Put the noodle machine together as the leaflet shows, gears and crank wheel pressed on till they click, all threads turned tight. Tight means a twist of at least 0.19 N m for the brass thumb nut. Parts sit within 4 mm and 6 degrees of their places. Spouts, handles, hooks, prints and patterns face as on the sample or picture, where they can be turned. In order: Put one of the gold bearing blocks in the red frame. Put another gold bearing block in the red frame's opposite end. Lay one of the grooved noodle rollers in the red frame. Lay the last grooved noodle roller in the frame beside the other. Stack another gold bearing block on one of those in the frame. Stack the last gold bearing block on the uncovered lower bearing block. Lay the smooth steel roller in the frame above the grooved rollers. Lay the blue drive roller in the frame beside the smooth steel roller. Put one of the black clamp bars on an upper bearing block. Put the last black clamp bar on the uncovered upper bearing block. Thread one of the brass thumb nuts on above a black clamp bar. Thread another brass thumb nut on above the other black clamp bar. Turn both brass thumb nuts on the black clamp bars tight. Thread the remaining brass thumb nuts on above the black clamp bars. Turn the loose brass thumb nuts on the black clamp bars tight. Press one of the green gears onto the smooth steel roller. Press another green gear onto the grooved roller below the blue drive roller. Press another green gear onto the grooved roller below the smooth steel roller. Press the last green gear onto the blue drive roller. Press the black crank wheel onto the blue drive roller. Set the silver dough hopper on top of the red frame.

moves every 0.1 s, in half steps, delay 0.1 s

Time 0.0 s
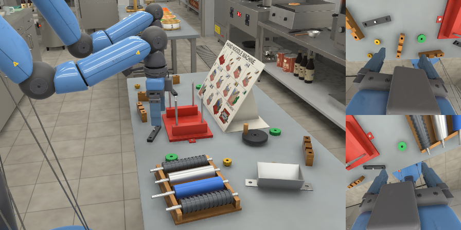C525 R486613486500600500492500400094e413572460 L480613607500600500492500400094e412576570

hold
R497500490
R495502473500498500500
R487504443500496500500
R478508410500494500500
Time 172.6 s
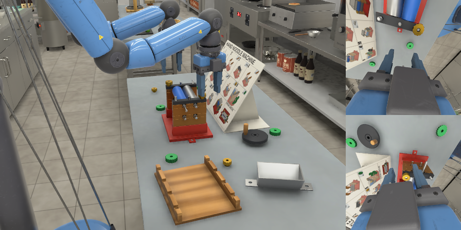C525 R528608516499600502414501449050e457563480 L496607579499600502404500473050e419564567

R513526461501432497500 L489516563503434496500
R512532459501434497500 L483520564502434499500
R511536458501434497500 L478522564502434499500
R511538453499432498500 L477524565501434497500
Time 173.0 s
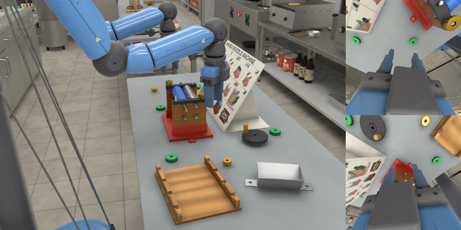C525 R530614508500600503450502413050e457564477 L494611593499600503430502429050e418565572

R510538451499432498500 L474528565501434497500
R511538453499432498500 L471528564499434498500
R511538453499432498500 L471530564499434498500
R509534454499434498500 L470532562500432500500
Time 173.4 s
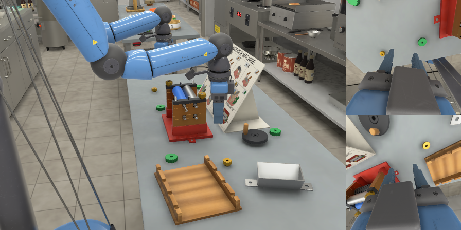C525 R533623498499600502499502400050e457565473 L488617608500600502474502404050e415565576

R507530455499434498500 L471532559500432500500
R508524457499432498500 L473530558501434497500
R509520458499432498500 L473530556501434497500
R508516461499434498500 L474532553500436500500
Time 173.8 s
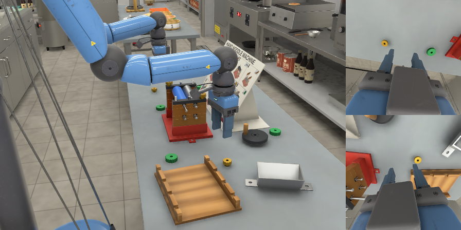C525 R535630488499600502549502413050e457565470 L482624621499600502525502403050e413565581

R508516464499438498500 L476532552500438500500
R506514469499444498500 L479532546499444498500
R504514475497452499500 L482530537499454498500
R505514479497462499500 L486530528500464500500
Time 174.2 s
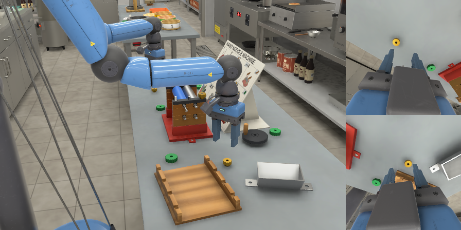C525 R537634480500600501583501444050e458565467 L477631632499600500566501425050e412564585

R503516485499470498500 L491528521500472500500
R501516490500480500500 L494522515500482500500
R500514496500490500500 L497514506500490500500
R501508497 L498508501
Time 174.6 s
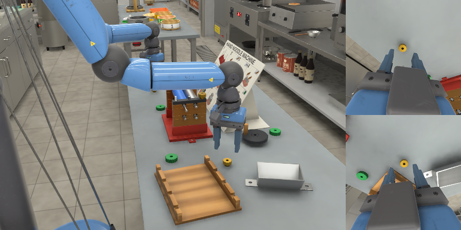C525 R537637476500600500594500465050e459564466 L474638637499600500581500441050e413562589

hold
hold
hold
hold
hold
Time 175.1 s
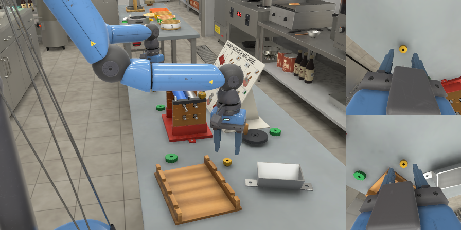C525 R537638476500600500594500466050e459564466 L474639638499600500582500443050e414562589

hold
R500512500500498500500 L500510500
R500524500 L498524501
R501534502500498500500 L498536501
R501540502 L500540500
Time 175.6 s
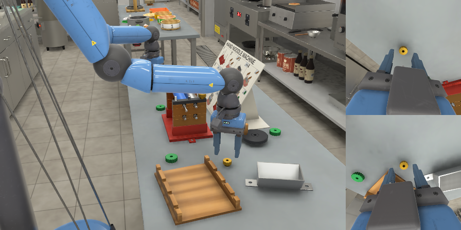C525 R537642476500600500595500467050e460564466 L474642638499600500582500443050e414562589

R500536500500498500500 L500536500
R500526500 L500526500
R500514500 L500512500
hold
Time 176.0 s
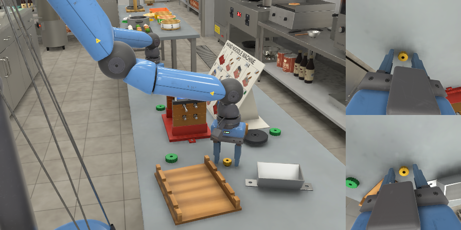C525 R537649476500600500595500468050e463562467 L474649638499600500582500443050e417560591

hold
hold
R499500498500500500460 L500500500500498500460
R500500500500500500460 L500500500500498500460
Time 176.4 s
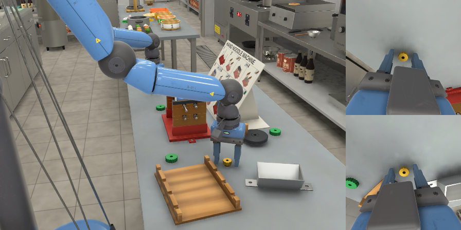C525 R537649476500600500595500468050e463562467 L474649638499600500582500443050e417560591

R500500500500500500460 L500500500500500500460
hold
R500498500500500500462 L500500500500500500460
L500500500500500500467
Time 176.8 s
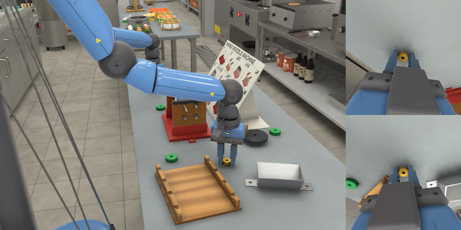C525 R537650476500600500595500468026e463562467 L474650638499600500582500443027e417560592

hold
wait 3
R500484500 L497482499
R496466502499498498500 L502462495500496500500
R478450519498480496500 L518448467500476500500
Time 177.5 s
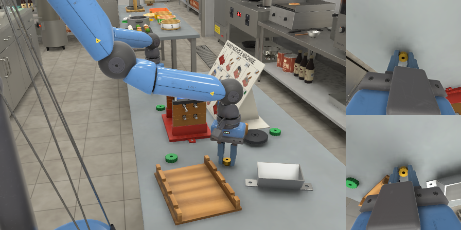C525 R538648476500600500595500468026e463562467 L474648638499600500582500443026e416560591

R457438535499460494500 L535440435500452500500
R442436543497446490500 L542442415500438500500
R431440545497440490500 L546448409499432498500
R424438540495436491500 L549452407499430498500
